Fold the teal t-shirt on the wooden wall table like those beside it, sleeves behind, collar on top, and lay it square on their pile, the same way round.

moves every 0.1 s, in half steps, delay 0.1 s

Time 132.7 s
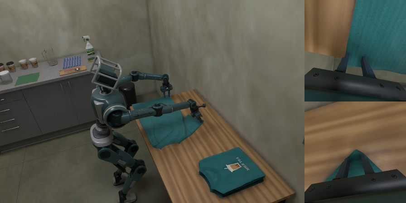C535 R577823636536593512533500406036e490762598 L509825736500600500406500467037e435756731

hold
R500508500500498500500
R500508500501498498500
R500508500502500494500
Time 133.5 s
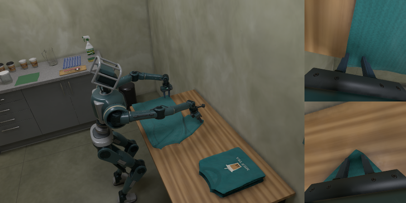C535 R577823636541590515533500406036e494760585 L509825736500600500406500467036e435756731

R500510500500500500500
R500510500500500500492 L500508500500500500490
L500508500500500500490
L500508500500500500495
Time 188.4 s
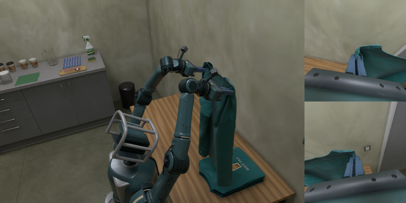C535 R579643461588538529532499405005e515680400 L561642514588537530532500405004e477683524

R484504490500498500500 L482504490
R482506490 L481504489
R481506487502498501500 L481506489500498500500
R481506487 L479508488
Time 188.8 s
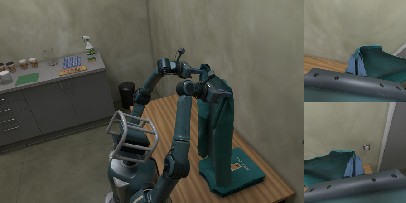C535 R576644459588538530532500405005e515680395 L557643511588537530533500405004e475683526

R482508490500498500500 L479510488
R484510492 L481508489500498500500
R486510493500498500500 L484508492
R486508491 L484510492500498500500
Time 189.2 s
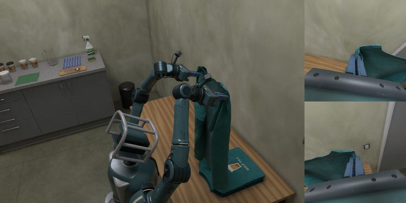C535 R572646456587537531533500406005e515680388 L553646509587537531534500406004e472683529

R488510492500498500500 L486512493
R487512494 L486512493500498500500
R489514494 L487514494
R491516495 L489514494
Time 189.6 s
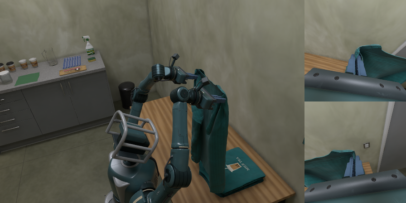C535 R569648455587537532534500406005e516681385 L550648507587537532535500406004e471683531

R496516499e514510490 L494514498
R500514500e519510494 L498514499499498502500
R508512501e517508495 L506514502
R512512502500498500500e511506498 L511514504
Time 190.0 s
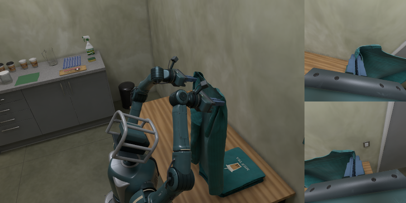C535 R569651454587537532534500406005e518682382 L549651507587537533535500406004e470684533

R515514505 L515514505
R517516506 L518516508
R521518507 L522518510
R525520509 L525520509
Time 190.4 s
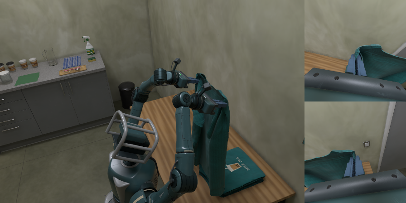C535 R572654455587537532535500406005e520684382 L553654508587538533535500406004e471685535

R526522509 L526522509501500498500
R528524510 L528524512
R531526513501500498500 L531524513
R533526514 L533524514
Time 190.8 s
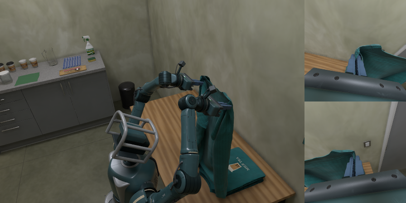C535 R579660458587537533535500406005e525687381 L560660510587537532535500406004e475688538

R534526512 L533526514501500498500
R534526512501500498500 L533526514
R532526511 L531526513501498498500
R532526511 L532528511
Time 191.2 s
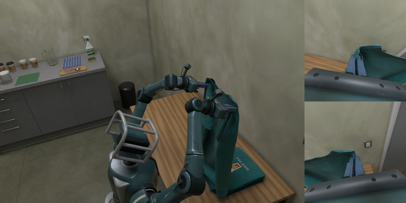C535 R586665461587536532535500406005e528689382 L566665513587536532535500406004e477690540

R532528511 L530528510501500498500
R532528511501500498500 L531528513
R530528510 L531528513
R530528510501500498500 L532528511501498498500
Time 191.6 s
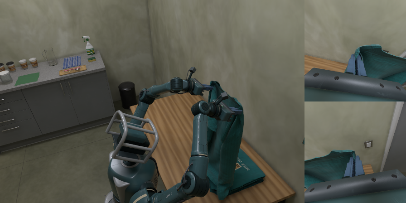C535 R593671463588535533535500406005e531691382 L573671516588535533535500406004e480694542

R532530511501500498500 L530528510
R532530511 L530530512501500498500
R532530511501500498500 L531530513
R532530511 L531532513
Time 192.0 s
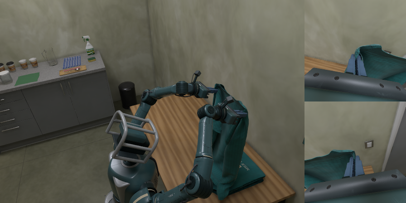C535 R600677466588534533535500406005e535694383 L580677518588534533535500406004e483697544

R532532511501500498500 L532530511501500498500
R532532511 L532532511
R532532511501500498500 L533532514501498498500
R532532511501500498500 L533532514501498498500
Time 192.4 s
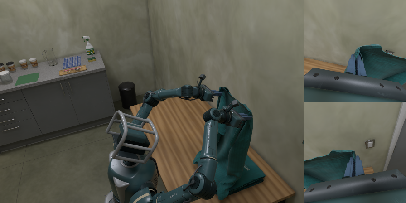C535 R607684468588533533534500406005e538697384 L587684521588533533535500406004e486701546

R532532511 L532530511e509510503
R532532511501500498500 L532532511501500498500
R532532511 L531530513
R532532511501500498500 L531532513
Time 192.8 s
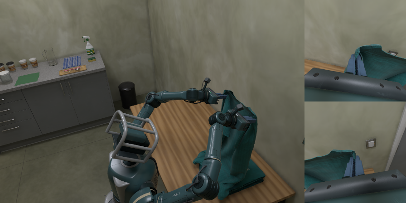C535 R614691471589532533534500406005e542701386 L594691523589532533535500406004e489703546

R532530511 L532532511501500498500
R532530511501500498500 L532532511
R532530511 L531530513
R530530510501498498500 L531530513501498498500
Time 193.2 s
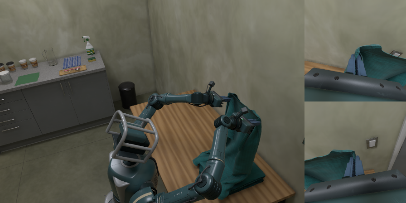C535 R622699474589531533534500406005e545705389 L602699526589531533535500406004e493708547

R530530510501500496500 L530530512
R532532511 L530530512501500498500
R532530511 L531530513501500498500
R530530510 L531532513
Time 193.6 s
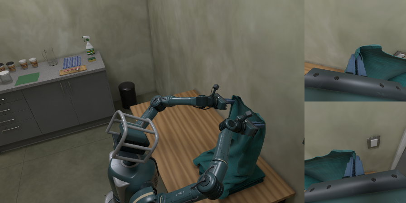C535 R628705476590530533534500406005e548708391 L608705528589530533535500406004e496711546

R530530510501498498500 L532530511501500498500
R532532511 L531530513
R532530511501500498500 L531530513
R532530511 L530530512501498498500
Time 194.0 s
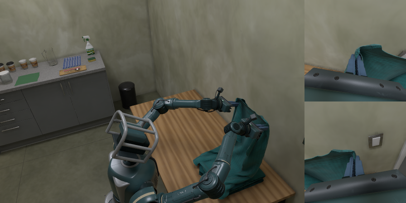C535 R635712479590529533535500406005e551713396 L616712531590529533535500406004e501716545

R530530510501500498500 L530530510
R530530510 L532532511501500498500
R530530510501500498500 L531532513501500498500
R532530511 L531530513
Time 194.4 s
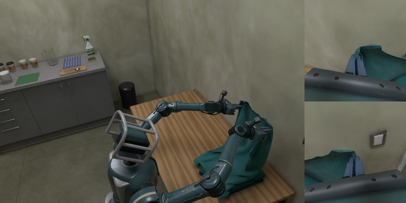C535 R641718481590528533535500406005e552716399 L622718533590528533535500406004e504720543

R532530511501500498500 L530530512501498498500
R530530510 L530530512
R526528509501500498500 L528528512
R525524509501500498500 L524524510501500498500
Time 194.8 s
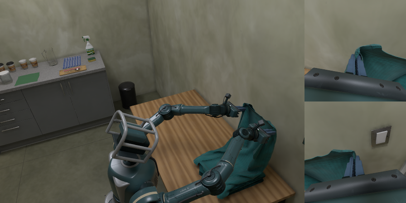C535 R648725483590527534535500406005e554721405 L629725536590527534535500406004e508724540

R521520505 L520520509
R517518506501500498500 L518516508
R513512505 L515514505
R512510502 L511510506
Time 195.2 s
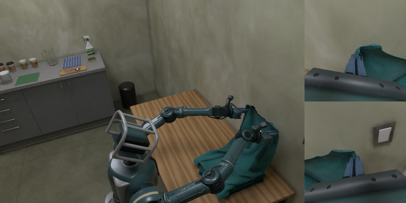C535 R652729485590526534535500406005e555725409 L633729538590526534535500406004e511728537

R508506503 L506506502
R504504501 L504504501
hold
hold
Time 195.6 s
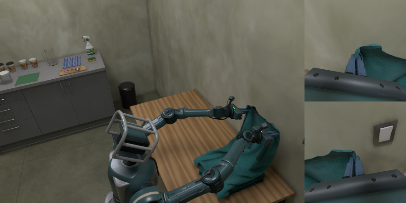C535 R654730486591526534535500406005e555727411 L634730538590526534535500406004e512729536

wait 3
L499500502
hold
L499500502
hold
hold
R500498500 L497498501
R498494499 L497494501501500498500
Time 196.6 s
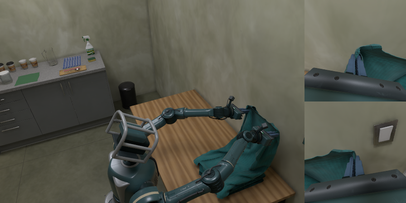C535 R654730486591526534535500406005e555726411 L634730538590526534535500406004e512729536

R496490499 L496490499
R496486499 L494486498
R494482498498500499500 L494480498
R492478497 L492476497
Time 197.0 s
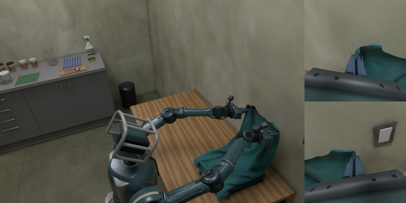C535 R653729485591526534535500406005e554726411 L634729538591525534535500406004e511728537

R489472496 L489472494497500501500
R487468495 L487468494
R485464495501500503500 L485464495
R485462495 L486460493e491472497
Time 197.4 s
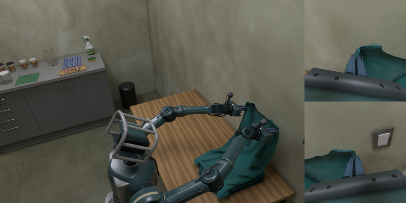C535 R651723485591526533535499406005e554722410 L632723537591526533534499406004e510725537

R481456493 L482456492499498502500
R477452492 L478452490
R475446491499500502500 L477448488499500502500
R473444493 L474446489
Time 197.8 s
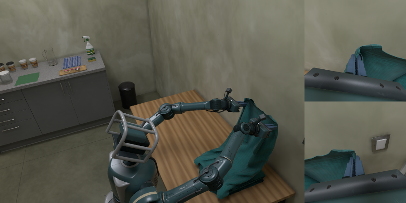C535 R646712483590527533535500406005e551716408 L627712535590527533535499406004e507718536

R471444492499500502500 L472444488
R470446490499500502500 L471446486499500502500
R470446490 L469446485
R467448491499500502500 L469446485499500502500
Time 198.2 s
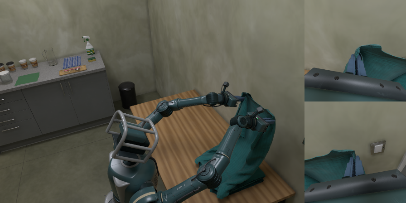C535 R641702481590529533534500406005e549712406 L622702533590528533535500406004e505714536

R467448491 L469448485
R467450491499500502500 L470448483499500502500
R468450489 L470450483
R466450488499498502500 L467452484499498502500
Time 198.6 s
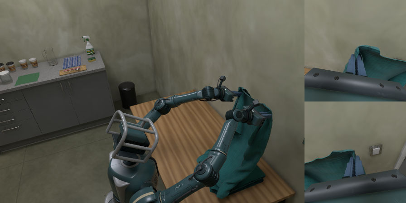C535 R634691479590530533534500406005e546706405 L615691529590530533534500406004e502708534

R463450489 L465452484
R462450489 L466450482499500502500
R462452489499500502500 L465452479499502502500
R462454489 L463452479
